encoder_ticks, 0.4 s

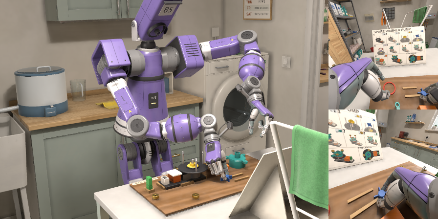R joints 44 -1 -57 77 -14 -89 114, 515 46 29, 33 25 -91, 61 -79 0, 14, tips 15 26 125, 15 65 125, 7 43 74, -10 40 66. L joints -53 123 33 112 36 -24 117, 493 223 164, 12 -46 -88, -97 -25 0, 19, tips 15 -23 124, 15 -70 125, 6 -44 74, -10 -40 66. Torso joints 534. Base. Camera 1665 -889 665, -84 49 -24, 51 86 -3
2551,2033,1400,2924,1891,1036,3346,14,15,26,125,15,65,125,7,43,74,-10,40,66,1450,3443,2420,3322,2456,1780,3384,19,15,-23,124,15,-70,125,6,-44,74,-10,-40,66,534,0,0,2048

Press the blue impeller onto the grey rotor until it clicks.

2552,2033,1400,2924,1891,1037,3346,11,15,24,125,16,56,125,6,43,74,-10,40,65,1450,3443,2420,3322,2456,1780,3385,19,15,-23,125,15,-70,126,6,-44,74,-10,-40,66,534,0,0,2048
